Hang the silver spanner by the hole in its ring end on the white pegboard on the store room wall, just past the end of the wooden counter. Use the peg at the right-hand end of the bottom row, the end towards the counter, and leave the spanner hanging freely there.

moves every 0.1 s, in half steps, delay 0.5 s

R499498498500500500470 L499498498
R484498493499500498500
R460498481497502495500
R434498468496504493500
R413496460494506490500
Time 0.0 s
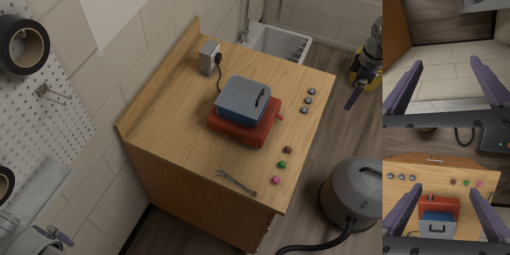C557 R608691397500600500454500411080e610628372 L414691286500600500454500411080e437628274

R404496456492506491500
R402496456492506491500
R403494454492506491500 L502498499
R403494454491506489500
R403494454494506490500
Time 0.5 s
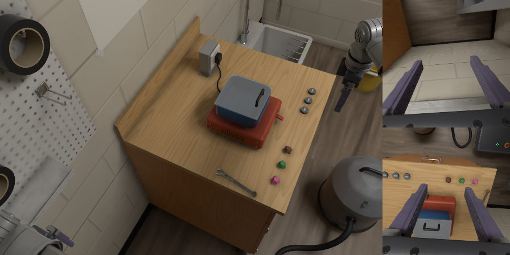C557 R595691392506600497451500413053e597628369 L414691286500600500454500411080e436628274

R401492455494508490500
R401492455492508491500
R401492455491506492500
R403490454492506491500
R401490455492506491500
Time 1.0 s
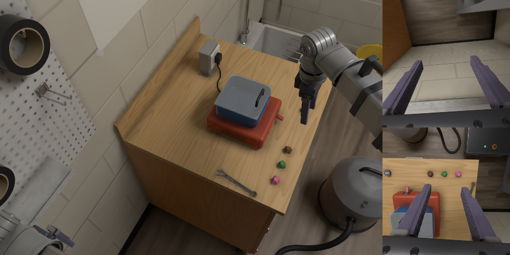C557 R568690380516598490446500416050e570628364 L414691286500600500454500411080e437628274

R416490460493506492500
R435492470494504494500
R461494480496502497500
R485496490
hold
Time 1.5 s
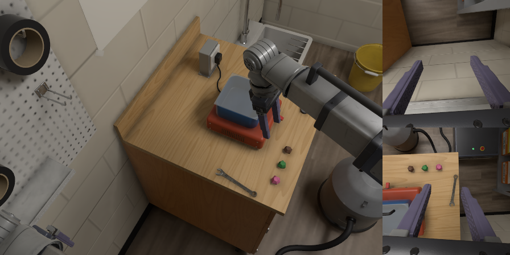C557 R541688368525595483441500419050e543628360 L414691286500600500454500411080e437628274

R502498499500500500500
hold
R502500499 L502500499
R502506499 L502506499
R502514499e501516502 L502514499e500516500
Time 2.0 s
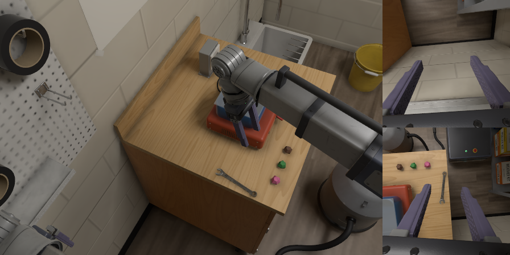C557 R532687363527594479440500420050e533628359 L414691286500600500454500411080e437628274

R502522499e501524502 L499522498e500524500
R502530499e501532502 L499530498e500532500
R500536500e500538500 L502536499e500538500
R500544500e502542499 L502544499e500542500
R502550499e505544497 L502550499e500544500
R502554499e507544496 L502554499e500544500
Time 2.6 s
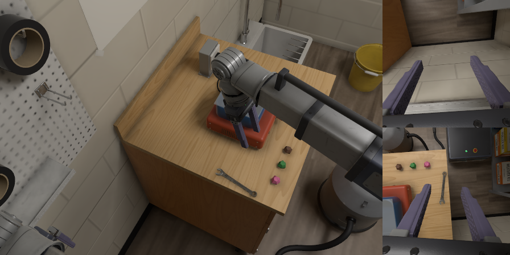C557 R532690363527594479440500420050e533631359 L414694286500600500454500411080e437631274

R502552499e503544498 L502554499e500544500
R502552499e502544499 L500554500e500544500
R502554499e502544499 L500558500e500544500
R501554497e502544499 L502556499e500544500
R501552497e500544500 L501556497e500544500
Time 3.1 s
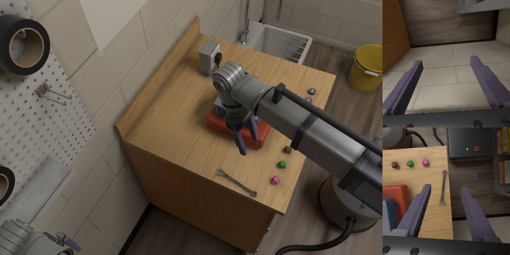C557 R532702364526594480440500420050e533643358 L414705286500600500454500411080e437643274

R502552499e500544500 L501554497e500544500
R500552500e500544500 L502556499e500544500
R500552500e500544500 L502554499e500544500
R502552499e502544499 L500554500e500544500
R502552499e502544499 L500554500e500544500
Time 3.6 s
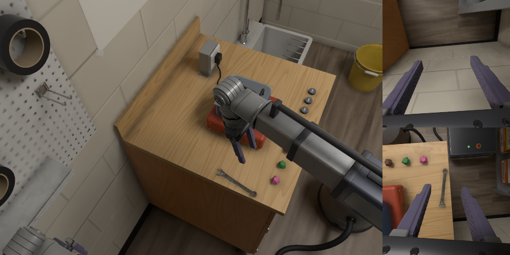C557 R532714363526595480440500420050e533655358 L414718286500600500454500411080e437655274

R502552499e502544499 L502556499e500544500
R501554497e502544499 L502556499e502544499
R501554497e502544499 L501556497e500544500
R500552500e500544500 L501554497e500544500
R500552500e498544501 L502554499e500544500
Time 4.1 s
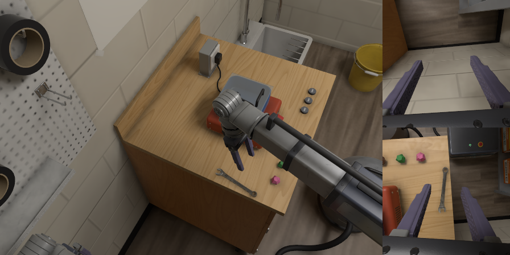C557 R532727364526594480440500420050e533668358 L414730286500600500454500411080e436668274

R502554499e502544499 L500556500e500544500
R502552499e502544499 L500554500e500544500
R502554499e500544500 L502556499e500544500
R500552500e500544500 L502554499e500544500
R500552500e500544500 L502554499e500544500
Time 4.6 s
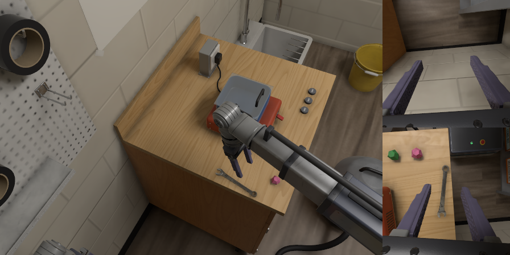C557 R532740364526595480440500420050e533680358 L414743286500600500454500411080e437680274

R502552499e502544499 L500556500e500544500
R501550497e502544499 L500554500e500544500
R501552497e500544500 L502554499e500544500
R500550500e498544501 L501552497e500544500
R502542499e497544504 L501544497e500544500
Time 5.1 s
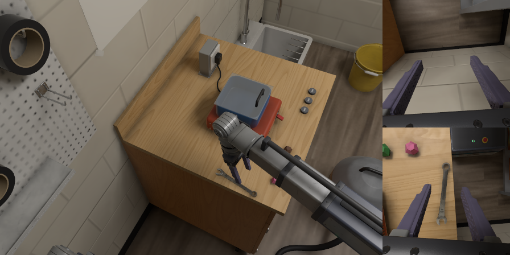C557 R532752364526594480440500420050e533693358 L414755286500600500454500411080e437693274

R502534499e496538505 L500536500e500538500
R500522500e498524501 L500522500e500524500
R500510500e500512500 L502510499e500512500
hold
hold
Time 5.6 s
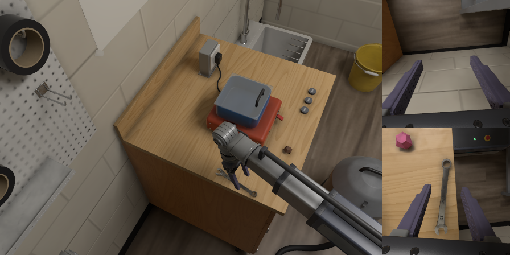C557 R532764363527594480440500420050e533705359 L414768286500600500454500411080e437705274

hold
R505498497500502500485
R510498497
hold
hold
hold
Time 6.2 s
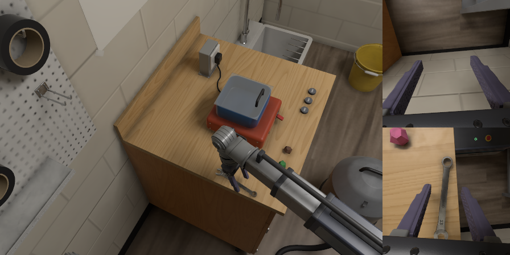C557 R532768364527594479440500420050e533709359 L414771286500600500454500411080e437709274

hold
hold
hold
hold
hold
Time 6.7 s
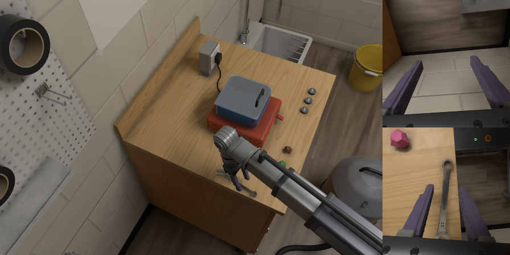C557 R533768363527594479439500421035e534709359 L414771286500600500454500411080e437709274

R502498499
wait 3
R502508499e501510502 L500508500e500510500
R502522499e501524502 L500522500e500524500
R502532499e500534500 L500532500e500534500
R500528500e500530500 L502528499e500530500
R500516500e500518500 L502516499e500518500
hold
R501496497
hold
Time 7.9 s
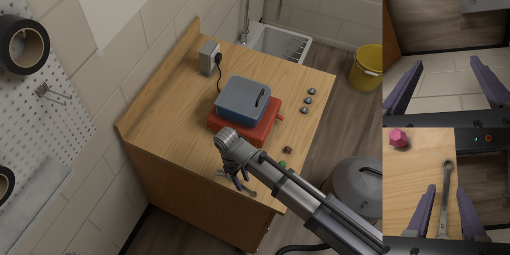C557 R533771363527594479439500421035e534713359 L414775286500600500454500411080e437713274

hold
R502498499500500500465
hold
hold
R500498500
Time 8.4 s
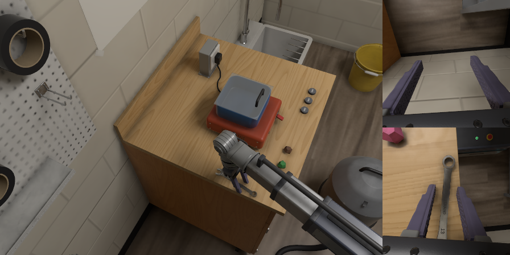C557 R533774363527594479439500421035e534715359 L414778286500600500454500411080e437715274

hold
hold
hold
hold
hold
hold
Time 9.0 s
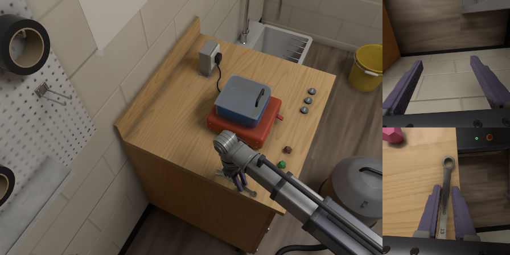C557 R533774363527594479439500421013e534715359 L414778286500600500454500411080e437715274

R502496499 L499496498
R502492499 L499490498
R502484499e501486502 L502484499e500486500
R500476500e500478500 L502476499e502478499
R500470500e500472500 L502468499e500472500
R500462500e500464500 L500462500e500464500
R501456497e500460500 L502456499e500460500
R501450497e499458503 L502450499e500458500
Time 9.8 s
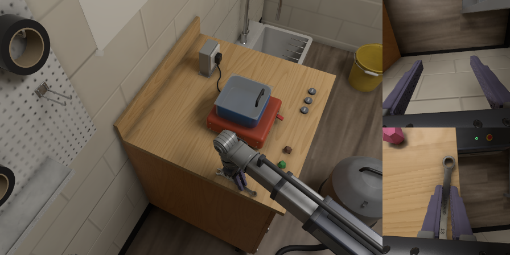C557 R533773363527594479439500421012e534714359 L414777286500600500454500411080e437714274

R502442499e496456505 L502442499e500456500
R500440500e494456506 L500438500e500456500
R500440500e496456505 L500438500e500456500
R502444499e500456500 L502442499e500456500
R502444499e503456501 L502440499e500456500
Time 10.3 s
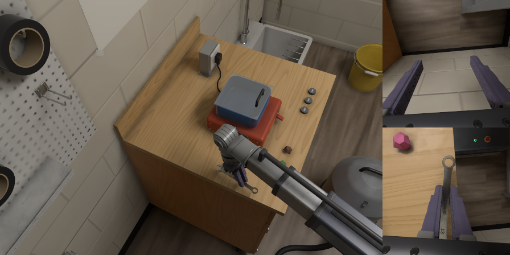C557 R533763363528594479439500421012e534704359 L414767286500600500454500411080e437704274

R502444499e500456500 L501440497e500456500
R501444497e500456500 L499440498e500456500
R501444497e500456500 L502442499e500456500
R502444499e501456502 L502442499e500456500
R500444500e499456503 L502440499e500456500
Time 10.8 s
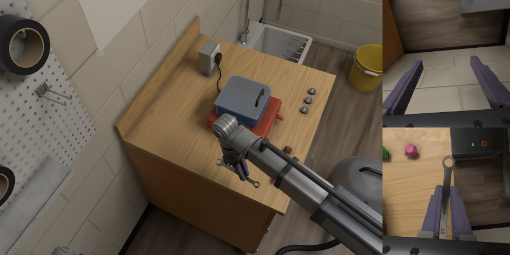C557 R533750363529593478439500421012e533692359 L414754286500600500454500411080e437692274

R500444500e499456503 L500440500e500456500
R502442499e498456501 L500440500e500456500
R502442499e501456502 L502440499e500456500
R502442499e499456503 L501440497e500456500
R501442497e498456501 L501438497e500456500
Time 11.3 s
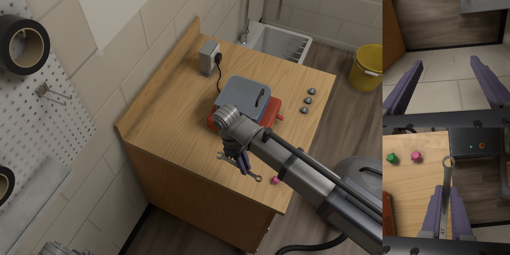C557 R533738363529593478439500421012e533679359 L414742286500600500454500411080e437679274

R501442497e500456500 L502438499e500456500
R500442500e499456503 L502438499e500456500
R500442500e499456503 L500438500e500456500
R502442499e501456502 L500440500e500456500
R502444499e502456499 L502440499e500456500
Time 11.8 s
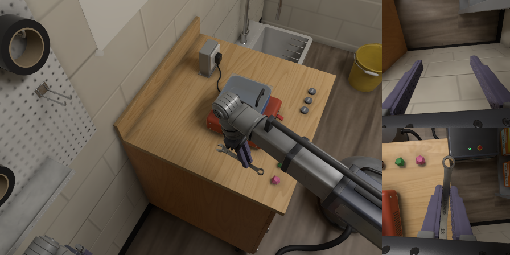C557 R533725363529593478439500421012e533667359 L414729286500600500454500411080e437667274

R502444499e500456500 L502440499e502456499
R502442499e500456500 L501440497e500456500
R501444497e500456500 L501440497e500456500
R501442497e498456501 L502440499e500456500
R502442499e499456503 L502440499e500456500
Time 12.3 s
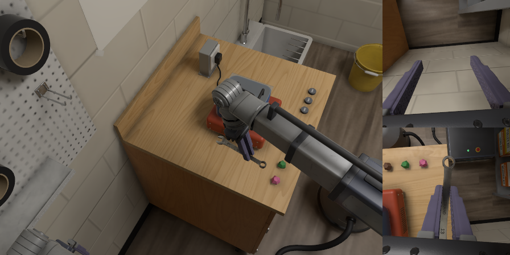C557 R533713363529593478439500421012e533654359 L414717286500600500454500411080e437654274

R500442500e499456503 L502440499e500456500
R500444500e501456502 L502442499e500456500
R501446497e502456499 L500444500e500456500
R502452499e507456496 L499448498e500456500
R502460499502500503500e507460496 L501458497e500460500
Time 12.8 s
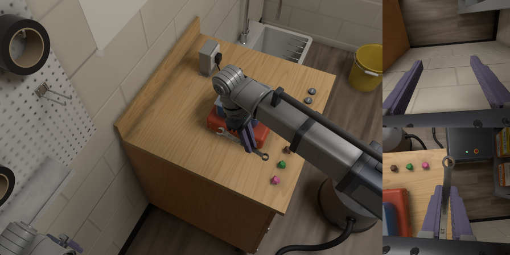C557 R533700363529593478439500421012e533641359 L414704286500600500454500411080e437641274

R502472499e503472498 L502470499e502472499
R502482499e502484499 L502482499e500484500
R500490500e500492500 L502490499e500492500
hold
hold
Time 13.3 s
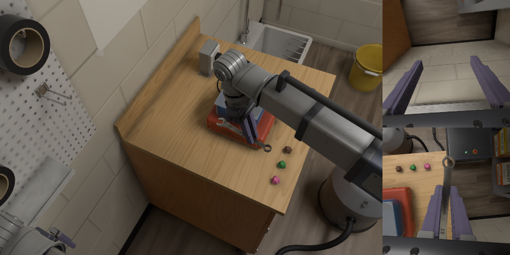C557 R533688363527594479439500421012e534629359 L414692286500600500454500411080e436629274

R501498497
hold
hold
R491496484497508502500
R478496469493518504500
R467494457490526506500
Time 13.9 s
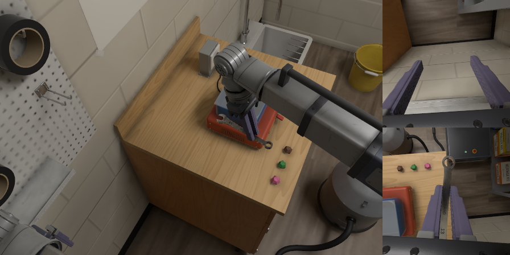C557 R533686363527594479439500421012e534627359 L414690286500600500454500411080e437627274

R458492450488532507500
R453490449486534508500
R451488450486534508500
R447488452486536508500
R446486457486536508500
R443484461487536510500
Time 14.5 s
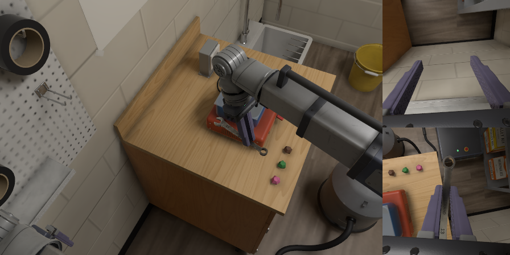C557 R527686356521593470428494431012e532627357 L414690286500600500454500411080e437627274

R441482464487534510500
R440482467486534508500
R439480470486534508500
R440480474486534508500
R438478480486536508500
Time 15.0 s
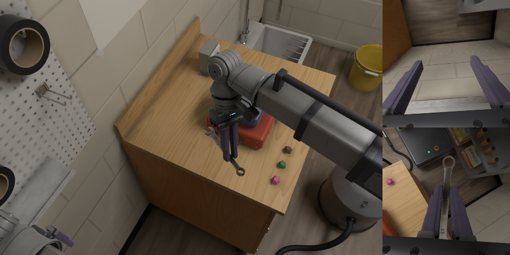C557 R513683344502589455411481459012e530627355 L414690286500600500454500411080e437627274

R438476484486536508500
R439476486487534510500
R440476490487534510500
R439476493486534508500
R440474499486534508500
